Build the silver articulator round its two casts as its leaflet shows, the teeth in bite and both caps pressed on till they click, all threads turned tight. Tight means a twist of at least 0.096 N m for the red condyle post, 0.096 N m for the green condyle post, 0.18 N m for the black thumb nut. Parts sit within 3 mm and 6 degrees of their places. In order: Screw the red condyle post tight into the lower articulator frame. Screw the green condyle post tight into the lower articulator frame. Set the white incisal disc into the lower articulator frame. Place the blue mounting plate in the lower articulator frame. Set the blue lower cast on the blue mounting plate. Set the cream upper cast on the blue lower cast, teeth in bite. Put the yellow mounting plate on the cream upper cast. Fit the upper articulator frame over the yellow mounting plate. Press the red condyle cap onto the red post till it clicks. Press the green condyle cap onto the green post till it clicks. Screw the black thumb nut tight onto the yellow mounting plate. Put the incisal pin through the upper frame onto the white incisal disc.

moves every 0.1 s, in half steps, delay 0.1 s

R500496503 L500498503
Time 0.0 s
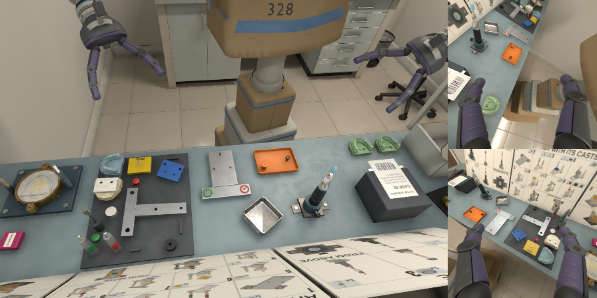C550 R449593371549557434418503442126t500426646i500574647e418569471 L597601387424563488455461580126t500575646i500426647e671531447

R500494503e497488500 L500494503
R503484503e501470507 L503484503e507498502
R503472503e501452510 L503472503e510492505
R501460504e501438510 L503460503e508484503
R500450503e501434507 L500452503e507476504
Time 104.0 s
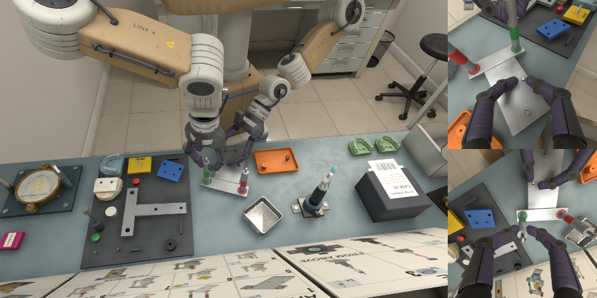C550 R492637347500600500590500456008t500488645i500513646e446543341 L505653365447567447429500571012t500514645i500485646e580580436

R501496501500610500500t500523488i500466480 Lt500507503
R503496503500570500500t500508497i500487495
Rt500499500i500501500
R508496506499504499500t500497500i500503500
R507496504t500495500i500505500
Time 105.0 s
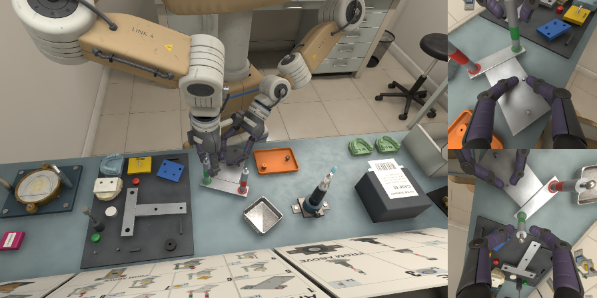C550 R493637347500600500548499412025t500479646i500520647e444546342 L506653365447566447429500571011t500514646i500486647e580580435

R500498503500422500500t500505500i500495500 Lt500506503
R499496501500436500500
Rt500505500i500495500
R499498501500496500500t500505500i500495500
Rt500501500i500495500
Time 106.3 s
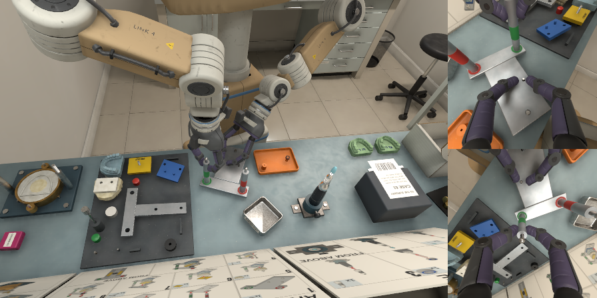C550 R493637347500600500577500436009t500487645i500512646e445544342 L506653365447566447429500571011t500514646i500486647e580580435

R500496500500564500500
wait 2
Li500500499
Rt500523488i500467480
Rt500508497i500488495 Lt500506502
Rt500499500i500501500
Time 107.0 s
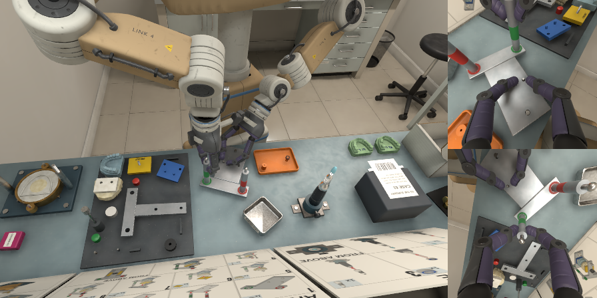C550 R493637348500600500548500412009t500487645i500512646e445546342 L505653365447566447429499571011t500514645i500486646e580580435

Rt500497500i500503500 L500510506500500497500i500500501
Rt500496500i500505500
Rt500495500i500507500 Lt500507503
Rt500495500i500505500 Lt500507503
Rt500498500 Li500499501
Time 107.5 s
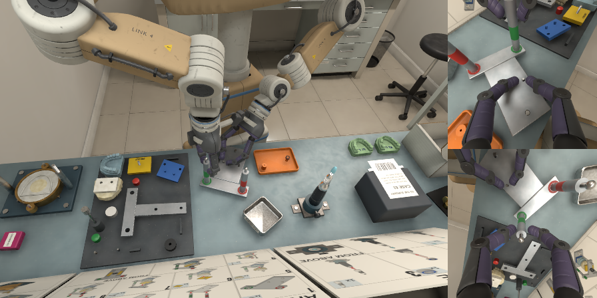C550 R493637347500600500548500412021t500480646i500518646e445546342 L505653365447566447429500571010t500514645i500487646e580580436

R498498504500494500500
R497498503500456500500 Lt500507503
R496498501500422500500t500505500i500496500e503482492
R496498501500438500500 Li500498501
R499496501500476500500t500505500i500496500
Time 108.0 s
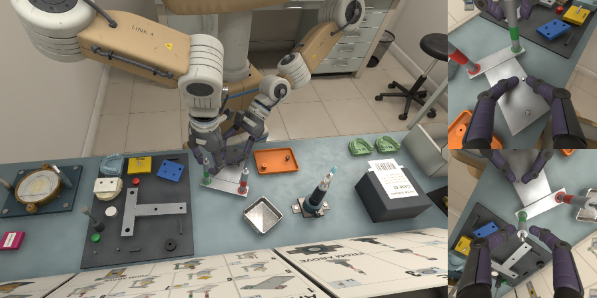C550 R492637347500600500575500434020t500482646i500518646e445545342 L506653365447566447429500571010t500514646i500487646e580580436

Rt500505500i500496500
Rt500504500i500496500
R499498501t500499500i500499500 Lt500508503
Rt500510495i500484493
Rt500522488i500468482
R499498501500506500500t500530482i500459472 Li500497501
R500496503499544499500
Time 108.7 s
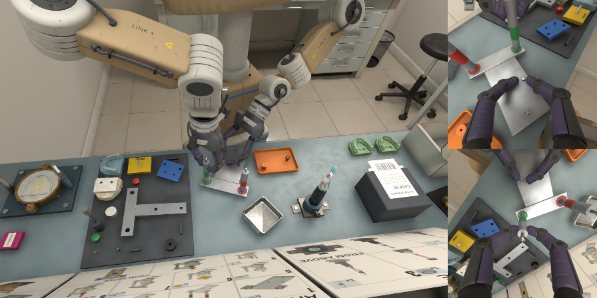C550 R492637347500600500578500437009t500487645i500513646e445544341 L506653365447566447429500571010t500514646i500487646e580580436

R500496503499578499500t500528484
R500496503500562500500t500526486i500463477
R503496503t500526485i500462475
R507496504500506500500t500527484i500461474
Li500497501
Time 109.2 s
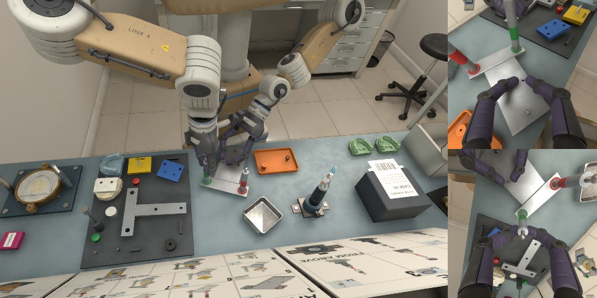C550 R491637347500600500548500412006t500489644i500512645e444546342 L505653365447566447429500571010t500513646i500486646e580580436

Ri500462474
Rt500521489i500470482 Lt500509503
Rt500507497i500489496
Rt500499500i500501500
Rt500497500i500503500
Rt500496500i500504500
Rt500493500i500507500
Rt500492501i500507501 Li500496501
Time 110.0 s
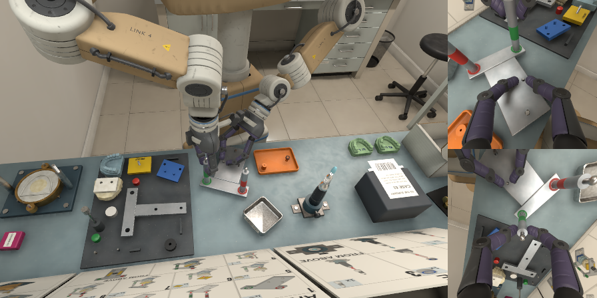C550 R492637347500600500547500412014t500484645i500515646e444546342 L505653365447566447429500571010t500514646i500486646e580580436

Rt500495501i500505501 Lt500509503
R499496501
R499490501 L500506506
R499480501 L500502506
R497466500500502497500e493472490 L500494506t500509503
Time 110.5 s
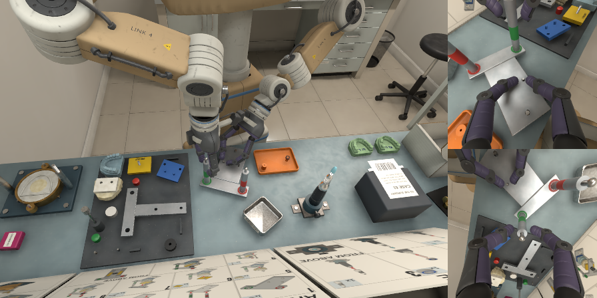C550 R492636347500600500547500412027t500478646i500521646e444546342 L506653365447566447429500571012t500514646i500485646e580580436

R493460498500506494500t500497500i500504500e479462487 L503484509i500498501
R476472492499518487500e445474497 L509472516t500501500i500501500
R458492485499534479500e403490514 L519468523t500494498i500503499
R430516475501556472500e365500537 L526468528t500493498
R406532468501572469500e350500560 L526470528
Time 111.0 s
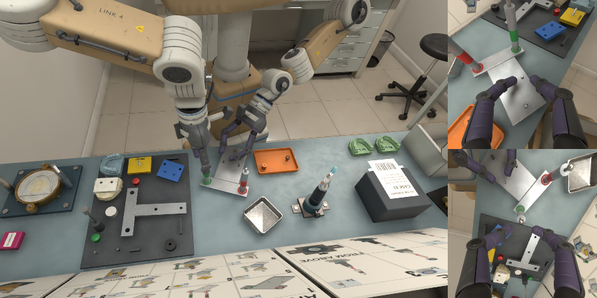C550 R488630345509600499535495407033t500475646i500525647e433540342 L507649368448567448429500571019t500520648i500484647e586581438

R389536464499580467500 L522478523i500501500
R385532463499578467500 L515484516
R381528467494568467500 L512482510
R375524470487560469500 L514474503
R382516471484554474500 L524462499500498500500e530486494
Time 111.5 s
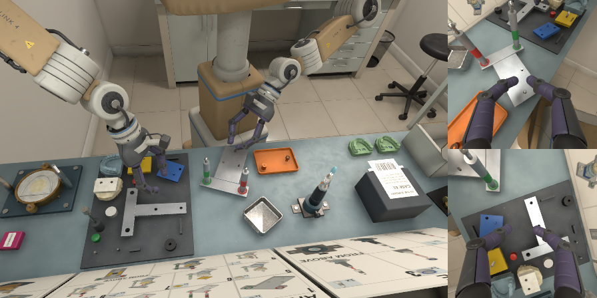C550 R461639335531594485470495405034t500475646i500525647e399537360 L512643372448567447429500571013t500515646i500486647e594580442

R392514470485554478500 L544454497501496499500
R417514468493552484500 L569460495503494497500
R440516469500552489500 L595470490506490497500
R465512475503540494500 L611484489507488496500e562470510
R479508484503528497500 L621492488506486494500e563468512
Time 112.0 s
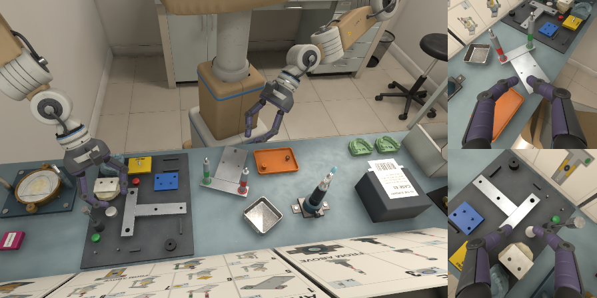C550 R437644326534586463429498430034t500475646i500525647e390534369 L526634371452569446426500567012t500515646i500486647e606576443

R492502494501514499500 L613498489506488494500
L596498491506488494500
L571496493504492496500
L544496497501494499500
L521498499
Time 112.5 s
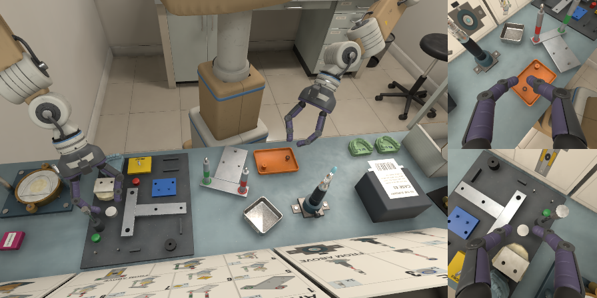C550 R435645324530587460420500439034t500475646i500525647e390535369 L553634367460574446419500559012t500515646i500486647e619569446

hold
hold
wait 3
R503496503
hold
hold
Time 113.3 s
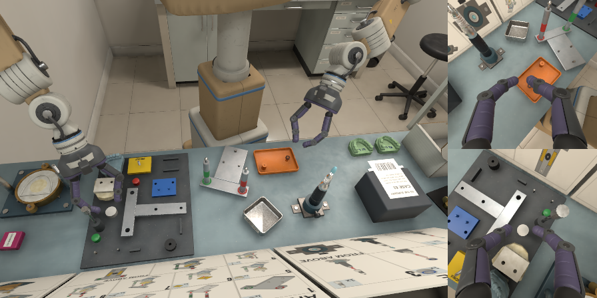C550 R435645324530587460421500439034t500475646i500525647e390535369 L555634367461574445418500558012t500515646i500486647e620569447

hold
R500502503
R497510503
R497520503
R499528501
R500530503
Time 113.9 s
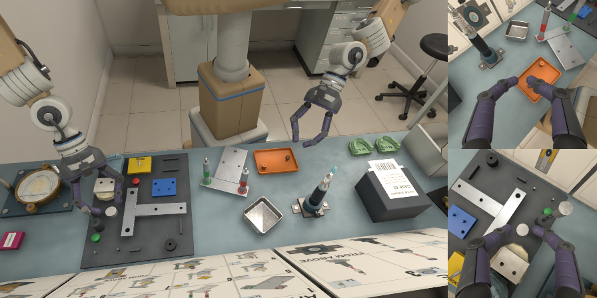C550 R434648324530587460420500439034t500475646i500525647e391537369 L555634367461574445418500558012t500515646i500486647e620569447

R500526503
R500518503
R501508501e510510493
R499502501e507502493
hold
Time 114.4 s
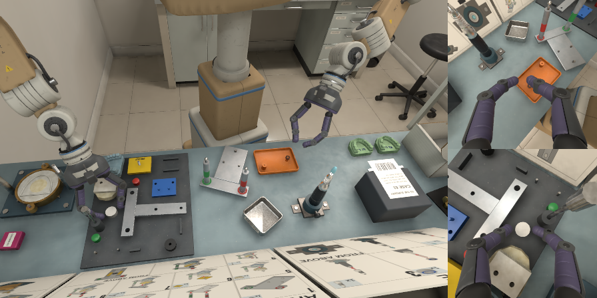C550 R434654324530587460421500439034t500475646i500525647e394542368 L555634367461574445418500558012t500515646i500486647e620568447

hold
Rt500505500i500495500
hold
Rt500505500i500495500
Rt500506500i500495500
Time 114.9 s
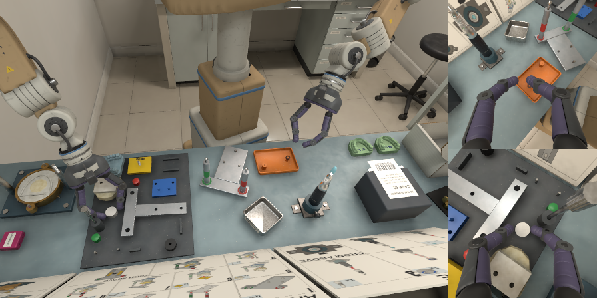C550 R434654324530587460421500439027t500478646i500521647e394542367 L555634367461574445418500558012t500515646i500486647e620568447

Ri500495500
Rt500506500i500495500
Rt500504499i500497499
Rt500507497i500493497
Rt500510496i500488495
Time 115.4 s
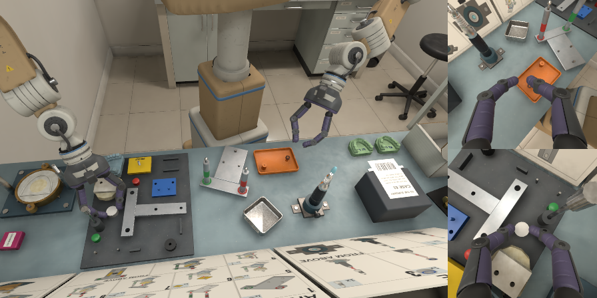C550 R434654324531587460421500439023t500479647i500518647e394542367 L555634367461574445418500558012t500515646i500486647e620568447

Rt500510496i500487495
Rt500510496
hold
hold
R503492503t500508498i500489497
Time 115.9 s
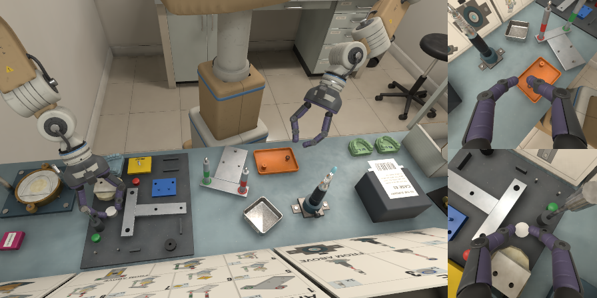C550 R434654324530587460421500439020t500481646i500518646e394542367 L555634367461574445418500558012t500515646i500486647e620568447

R503486503t500506498i500493498
R501476501t500505499i500495499
R500472503i500494498
R500474503
R500482503
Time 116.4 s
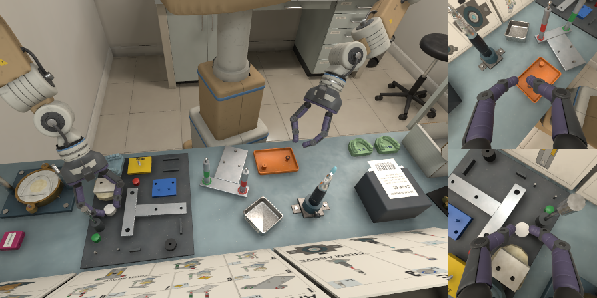C550 R434650324530587460420500439021t500481646i500518647e393539368 L555634367461574445418500558012t500515646i500486647e620568447

R503488503
hold
R501496501
hold
R500496503
R501488507493496501500
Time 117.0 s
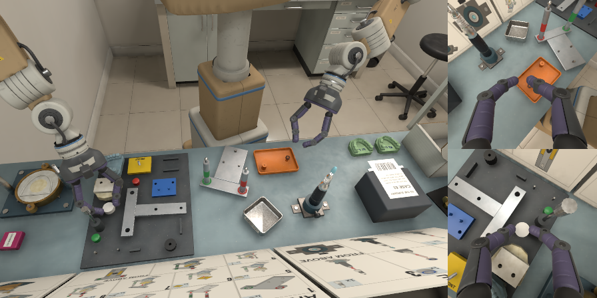C550 R434649324530587460421500439021t500481646i500518647e392537368 L555634367461574445418500558012t500515646i500486647e620568447

R505478514486492502500
R519466526477484505500
R536460538473476509500
R558464555477470514500i500493497
R579474566485466514500t500506498i500491497
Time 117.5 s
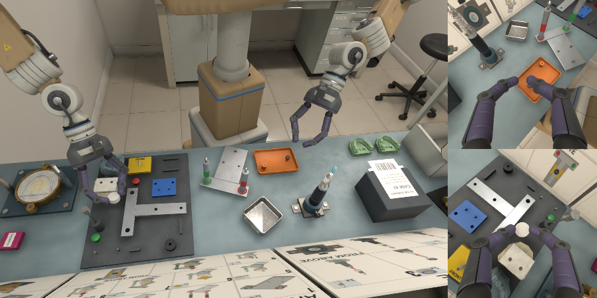C550 R439642329532581451430485430021t500481646i500519647e389536370 L555634367461574445418500558012t500515646i500486647e620568447

R594482570493464515500t500507498i500490497
R598486572498464516500t500506498i500492498
R601490572502468514500t500505498i500493498e530538480
R603492571504472510500i500494498
R604494567506482503500t500504499
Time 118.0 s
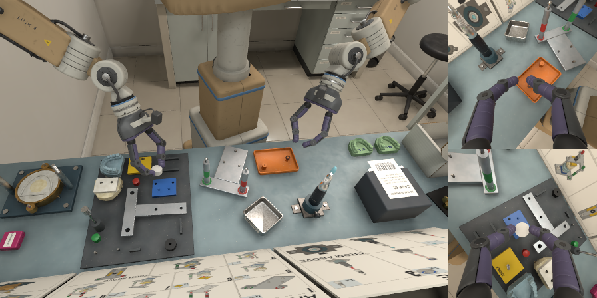C550 R464638347535584458456475414021t500481646i500518646e393542369 L555634367461574445418500558012t500515646i500486647e620568447

R607498564510494496500
R610502561516508491500i500493498
R612506560517516486500e575570489
R605512555516514488500e578562492
R596520552516506491500e574554496
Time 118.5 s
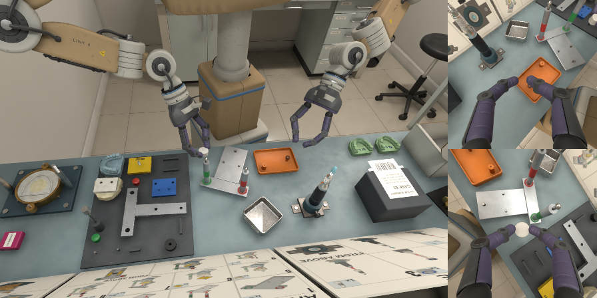C550 R492640363540586467454488412021t500480647i500518646e408559365 L555634367461574445418500558012t500515646i500486647e620568447

R582528546516496493500t500505498e562542499
R564534539513490496500t500506498i500492498e551532501
R544530530509492497500t500507498i500490497e541522503
R532524522504494499500t500508497i500489496
R519516515t500509497i500488496
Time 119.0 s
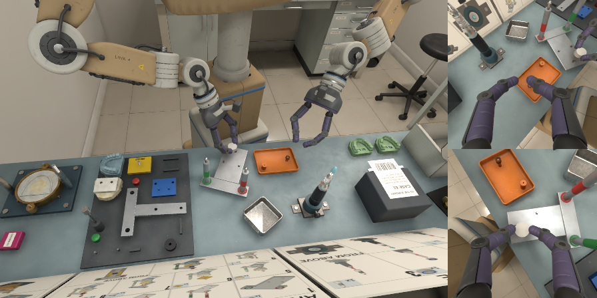C550 R510648373544587478456499410021t500481646i500518646e424570366 L556634367461574445418500558012t500515646i500486647e620568447

R510508510t500506498i500492497
R504502507t500504499i500494498
hold
hold
hold
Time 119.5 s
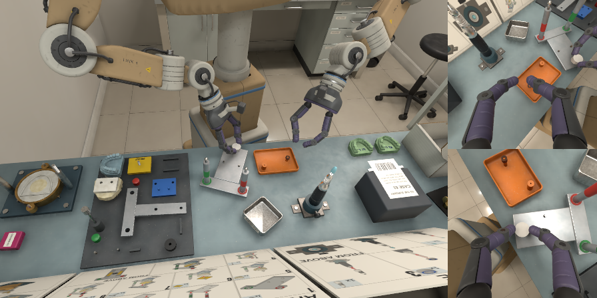C550 R512650374545587478458499409021t500480646i500518646e427572367 L556634367461574445418500558012t500515646i500486647e620568447

hold
R499498501
R497498500
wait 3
R497500503
R497502503
R498504504
R500506503499500499500
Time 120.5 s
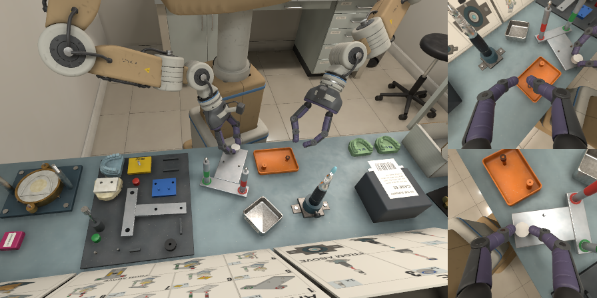C550 R512650374545587478458499409021t500480646i500518646e427572367 L556634367461574445418500558012t500515646i500486647e620568447

R500508503
R498508504
R497508503
R499506501
hold
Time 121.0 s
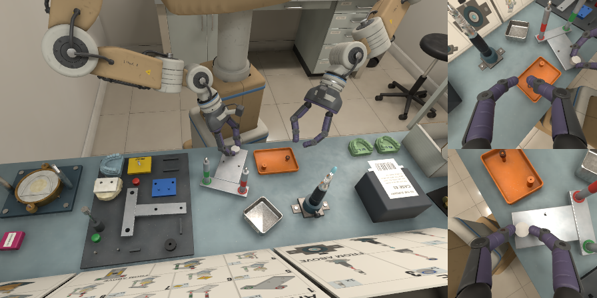C550 R512652374545586478458499409021t500480646i500518646e427573368 L556634367461574445418500558012t500515646i500486647e620568447

Rt500505498i500493498
Rt500506498i500492498
Rt500507497i500491497
Rt500506498i500493498
Rt500502499i500498499
Rt500499500i500501500
Rt500496500i500503500
Rt500495500i500506500
Rt500495500i500507501
Rt500497500i500508501
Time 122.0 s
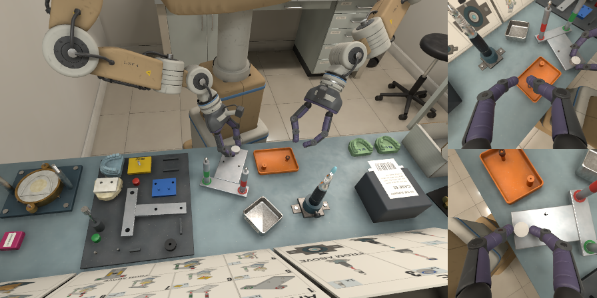C550 R512653374545586478458499409027t500476646i500520645e427573368 L556634367461574445418500558012t500515646i500486647e620568447

Rt500499500i500508502
Ri500508502
R499494501i500507502
R499490501i500507502
R497480503500496500500
R493472504500490503500t500494500i500505499
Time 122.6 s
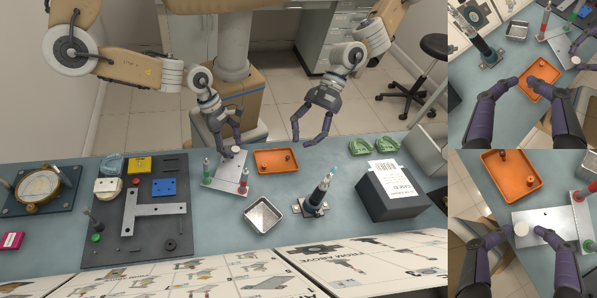C550 R512652374545586478458499409038t500474646i500528647e427573368 L556634367461574445418500558012t500515646i500486647e620568447

R476466504495476510500t500482500i500515499
R458466502490460515500t500480500i500517499e477462467
R434468500481442524500e470448460
R417470493475430529500e467442462
R407470486471422533500e466438464
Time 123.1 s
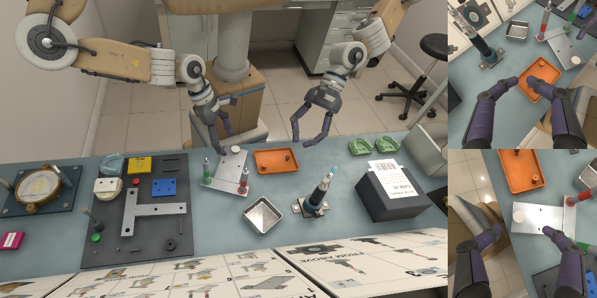C550 R503645375541589483484489402073t500455646i500545647e421565361 L556634367461574445418500558012t500515646i500486647e620568447

R407474478474418533500e471438467
R415482462478416532500e477436467
R421492446484414532500
R430502429492414529500
R436506418496414528500
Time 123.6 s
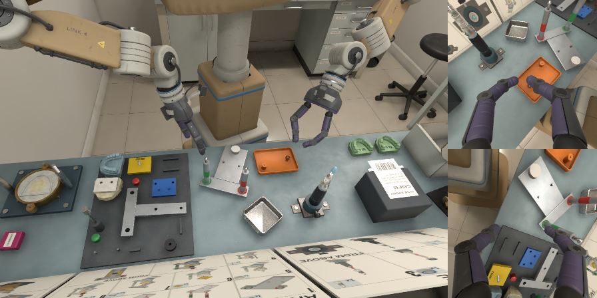C550 R481639366527595487557474422078t500453646i500547647e413549354 L555634367461574445418500558012t500515646i500486647e620569447

R440508413499414525500
R446510419501414524500
R458512435502420523500e536480471
R476514454499432523500e549492470
R491512473497450517500e547500477
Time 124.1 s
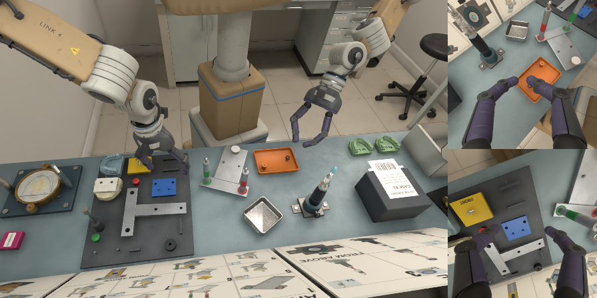C550 R466643346510599501598490484078t500453646i500547647e415540348 L555634367461574445418500558012t500515646i500486647e620569447

R499508490497466514500
R501502499497484508500
R500500503
hold
hold
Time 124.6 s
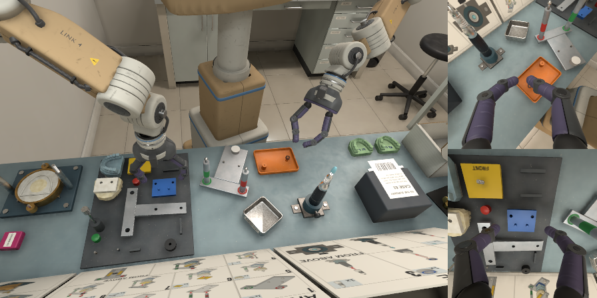C550 R465645342500600501599500512078t500453646i500547647e423540345 L555634367461574445418500558012t500515646i500486647e620568447

hold
hold
hold
R503496503
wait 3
R500504503
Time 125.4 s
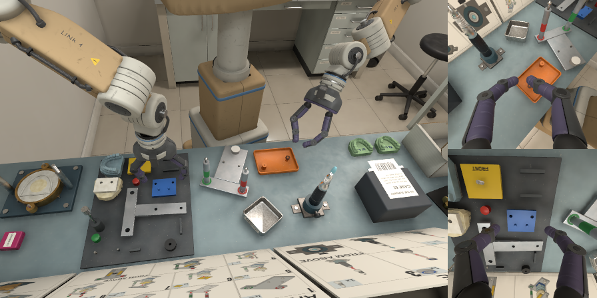C550 R465645342500600501599500511078t500453646i500547647e423540345 L555634367461574445418500558012t500515646i500486647e620568447

R499512501
R499522501
R500528500500498500500
R500530500
R499526501
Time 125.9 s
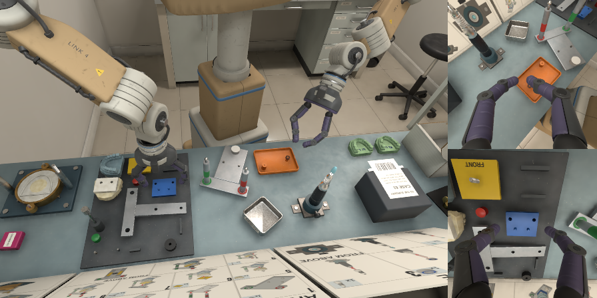C550 R464651342500600501599500512078t500453646i500547647e424543345 L555634367461574445418500558012t500515646i500486647e620568447

R499518501
R500510503
hold
hold
hold
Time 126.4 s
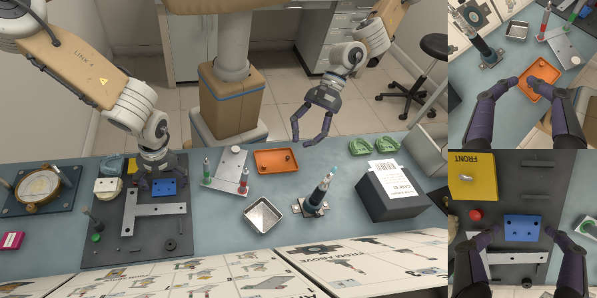C550 R464654342500600501599500512077t500453646i500547646e425546346 L555634367461574445418500558012t500515646i500486647e620568447

Rt500505500i500495500
hold
Ri500494500
Rt500504500
Rt500504500
Rt500504500i500494501
Rt500505500i500500501
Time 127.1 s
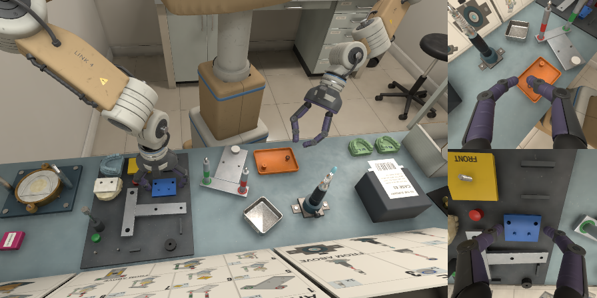C550 R464654342500600501599500512069t500459646i500544646e425546346 L555634367461574445418500558012t500515646i500486647e620568447

Rt500505500
Rt500505500
Rt500505500
Rt500505500
Rt500505500
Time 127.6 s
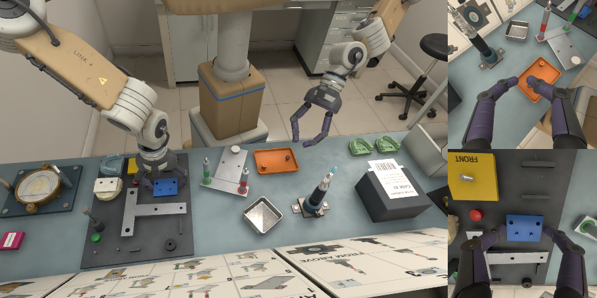C550 R464654342500600501599500512063t500465646i500545647e425545346 L555634367461574445418500558012t500515646i500486647e620568447

Rt500506500
Rt500506500
Rt500506500
Rt500506499
Rt500503499i500499500
Rt500506498i500493499
Rt500508498i500488499
Rt500510497i500486499
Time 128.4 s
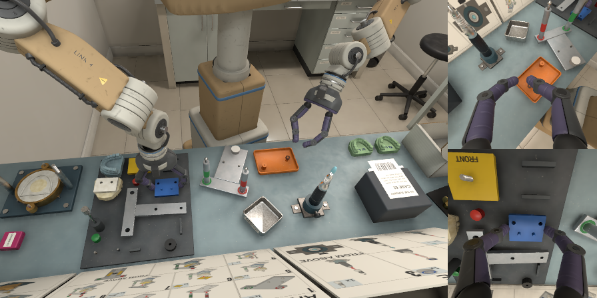C550 R464654342500600501599500512058t500470646i500545646e425545346 L555634367461574445418500558012t500515646i500486647e620568447

Ri500486499
Rt500510498i500485499
hold
R501494501
R501488501
R501476501
R500470503
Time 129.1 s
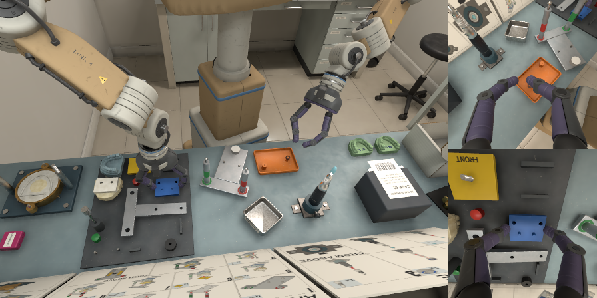C550 R464653342500600501599500512057t500471646i500544646e425545346 L555634367461574445418500558012t500515646i500486647e620568447

R500472503
R500480503
R501488501
R500494503
hold
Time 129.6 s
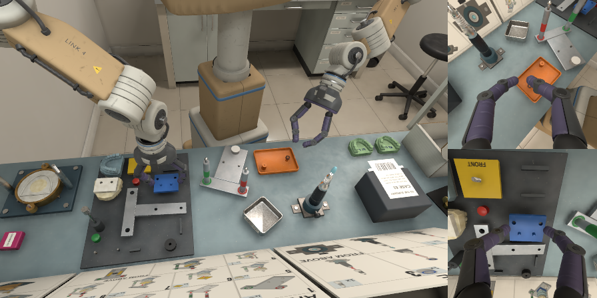C550 R464648342500600501599500512057t500471646i500544646e423542345 L555634367461574445418500558012t500515646i500486647e620568447

hold
R503494511500498500500
R509490521500496500500
R526484542
R542480559500502500500
R562478574499510499500e551516490
